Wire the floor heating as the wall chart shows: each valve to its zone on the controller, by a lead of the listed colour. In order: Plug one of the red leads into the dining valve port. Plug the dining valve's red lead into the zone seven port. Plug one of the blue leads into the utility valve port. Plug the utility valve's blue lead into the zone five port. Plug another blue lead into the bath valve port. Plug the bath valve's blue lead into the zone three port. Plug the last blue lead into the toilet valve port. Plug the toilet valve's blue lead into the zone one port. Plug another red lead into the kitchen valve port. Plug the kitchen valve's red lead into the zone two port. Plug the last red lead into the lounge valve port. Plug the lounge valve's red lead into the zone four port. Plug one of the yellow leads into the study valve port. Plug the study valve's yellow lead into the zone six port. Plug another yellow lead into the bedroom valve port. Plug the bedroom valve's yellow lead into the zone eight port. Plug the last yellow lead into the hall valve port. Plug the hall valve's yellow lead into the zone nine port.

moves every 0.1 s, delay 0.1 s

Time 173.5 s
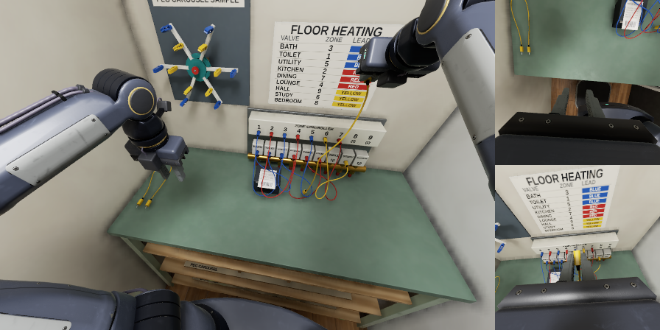C543 R570537364514557581599500483012e549529243 L453586333503599515598500482033e411541258

R540552495494500501500
R540551495495500501500
R540552495495501501500
R539550495495501501500
R537550497495500501500
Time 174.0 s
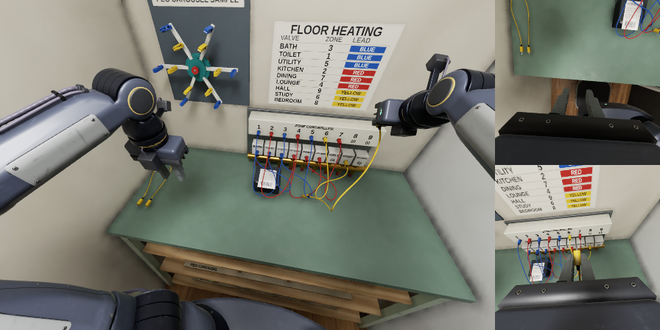C543 R590566363513564576599500483012e562529243 L453586333503599515598500482033e411541258

R536550499494500501500
R533549502494500501500e501502531
R530549505494500500500
R528552509494500500500
R528555513493500501500
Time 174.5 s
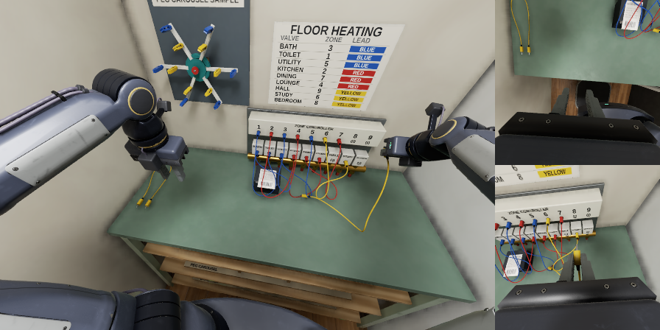C543 R608593364512572568599500483012e568531256 L453586333503599515598500482033e411541258

R524555519493500502500
R520556524493500502500
R515554527492500501500e507530557
R513555530492500501500e505536558
R511548531493500501500
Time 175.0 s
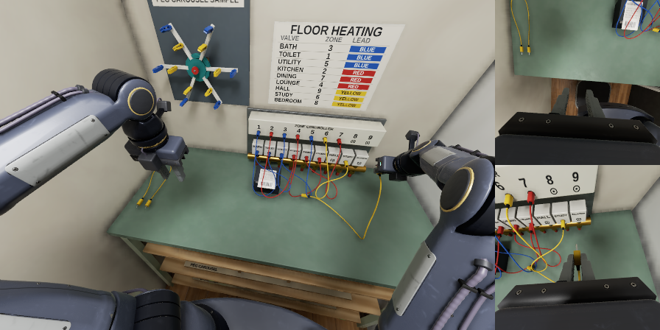C543 R620623375510581558599500483012e572542284 L452586333503599515598500482033e411541258

R510544532494500501500
R509533532496500501500
R507523532
R505513530499500500500
R504507528
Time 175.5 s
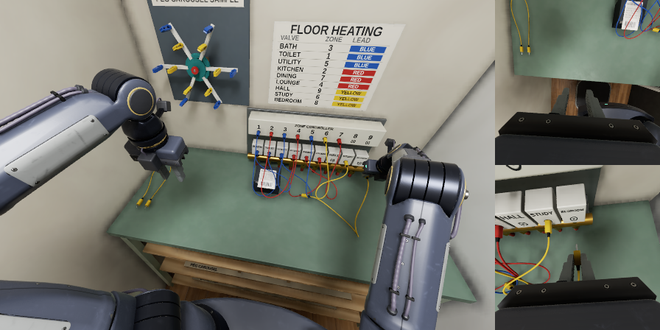C543 R626644391508587549598500483012e577562305 L452586333503599515598500482033e411541258

R503503522
R502501515
R501499509
hold
hold
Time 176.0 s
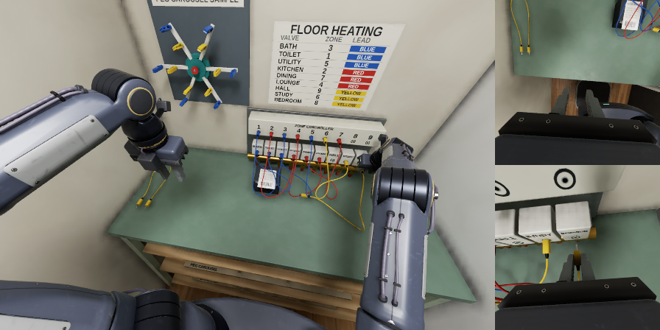C543 R628646402508587549598500483012e579573312 L452586333503599515598500482033e411541258

hold
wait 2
R499499500
hold
hold
R501499502
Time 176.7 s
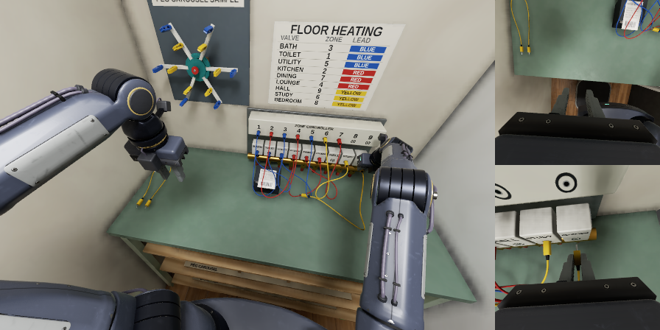C543 R627646403508587549598500483012e579573312 L452586333503599515598500482033e411541258

R501499505
R502499508
R503499509
R502499508
R502499509
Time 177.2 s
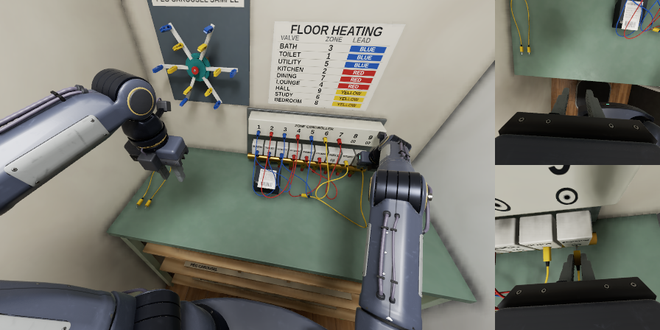C543 R628646406508587549599500483012e580578314 L452586333503599515598500482033e411541258

R502499511
R502499511
R502499509
hold
R501499502
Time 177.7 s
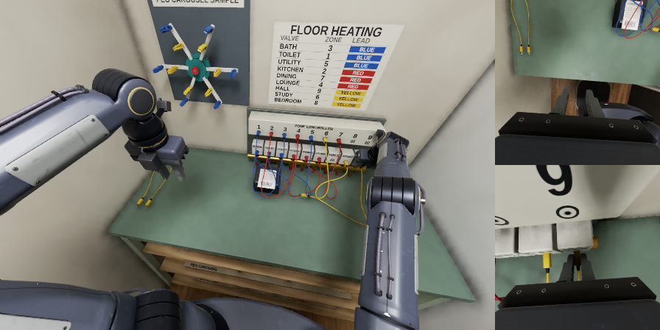C543 R629646409508588547599500483012e582584317 L453586333503599515598500482033e411541259

R500499499
R500499498
hold
hold
R500499499501500500520
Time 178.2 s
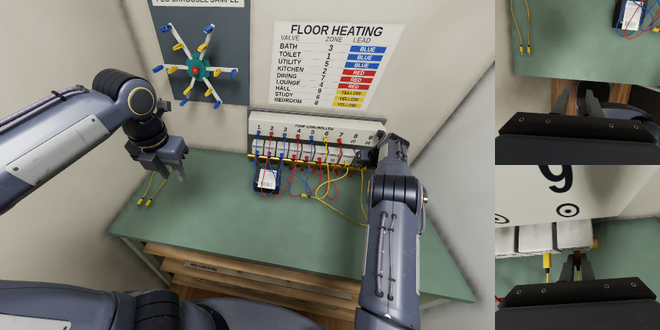C543 R629646408508587549599500483012e581581315 L452586333503599515598500482033e411541258

hold
hold
hold
hold
hold
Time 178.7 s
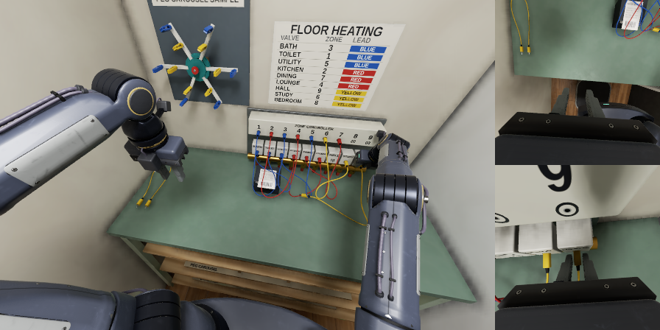C543 R629646408508587549599500483026e581581315 L452586333503599515598500482033e411541258

R499497498500500500494
R498487492
R497476486
R496464479e489469487
R494458474500499500500
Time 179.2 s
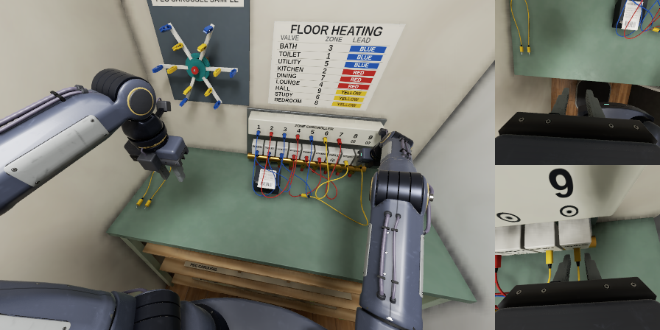C543 R628641406508587549599500483026e580575313 L452586333503599515598500482033e411541258

R490459468500495500500
R486469464499490500500
R478493462499480500500
R471518461499472499500
R469534461499468499500
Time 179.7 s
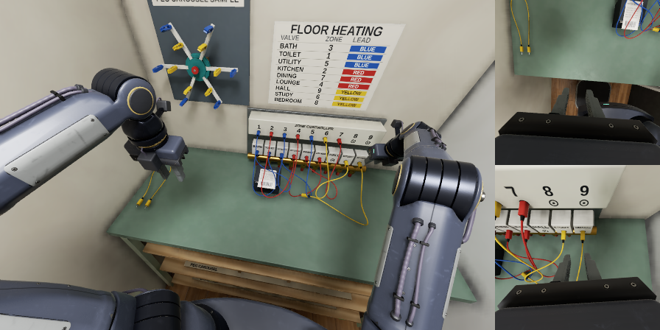C543 R622626389500587550600500499026e576555299 L453586333503599515598500482033e411541258

R469539460499467500500
R471541459499468500500e518498489
R474541459499470500500e516502493
R477541462499472500500e516507498
R481539468499476500500
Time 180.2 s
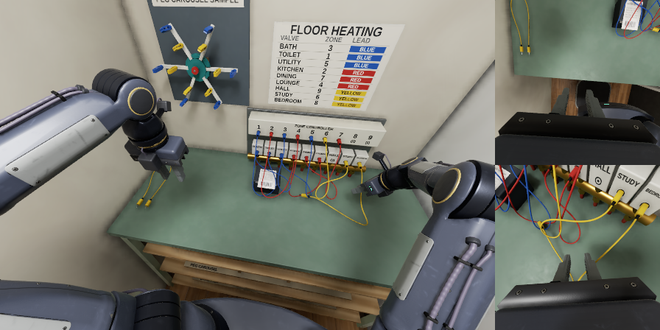C543 R606646369474587542585499553026e585551290 L453586333503599515598500482033e411541258

R487534483499484500500
R492529496500491500500
R496517501500496500500
hold
hold
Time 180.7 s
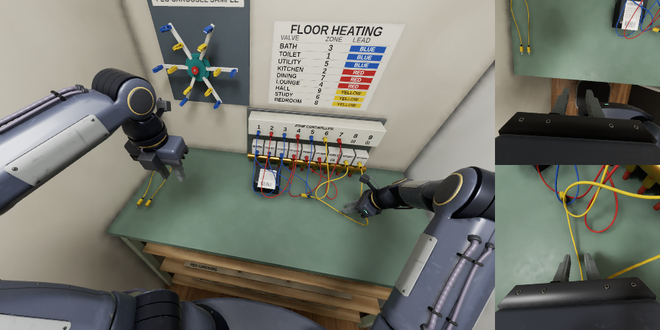C543 R600663361464587533567500574026e591557293 L452586333503599515598500482033e411541258

hold
R495510502500500499497
R492520505
R493523504
R498519501
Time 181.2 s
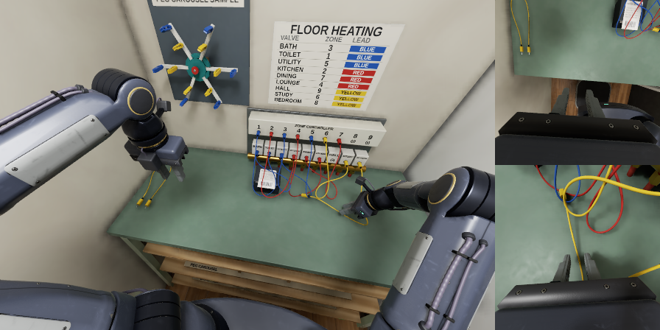C543 R598667362465588532567500574026e591559296 L452586333503599515598500482033e411541258

R499511499
hold
hold
R500499499500500500477
hold
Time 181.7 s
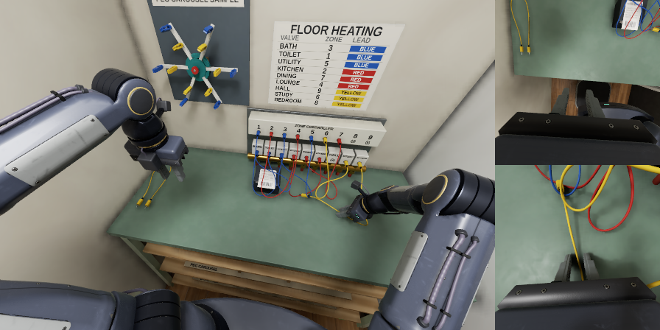C543 R597672362465588532567500574023e592562298 L452586333503599515598500482033e411541258

hold
hold
R500497500
R498488501498500498500
R496477502496500495500
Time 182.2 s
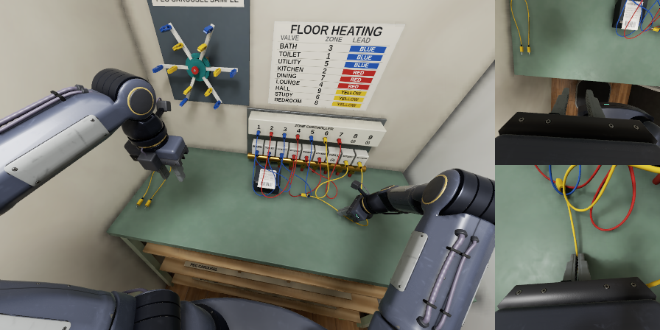C543 R597672362465588532567500574003e592562298 L452586333503599515598500482033e411541258

R494470503495500494500e472483500
R494470503494500494500
R496469502494500494500
R499469499495500494500
R508473492496500496500
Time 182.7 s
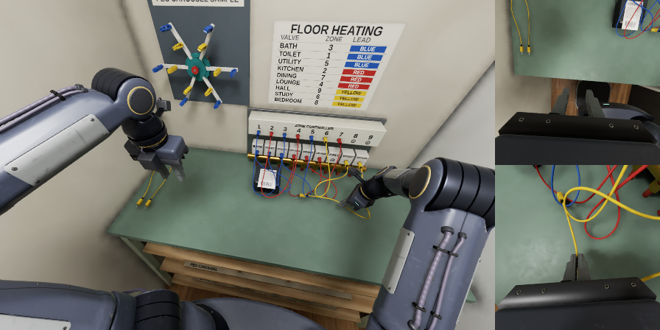C543 R595658364474594524567500574003e580554296 L452586333503599515598500482033e411541258

R516478486497500497500
R522483482
R524487481
R525489480
R525489480
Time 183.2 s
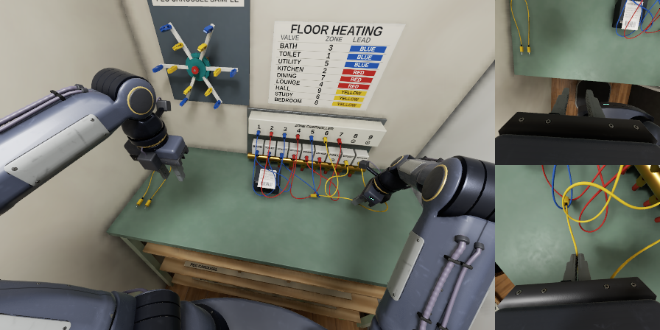C543 R604647357479596520567499574003e580549290 L452586333503599515598500482033e411541258

R523490481
R520491484
R512494490e502499498
hold
hold
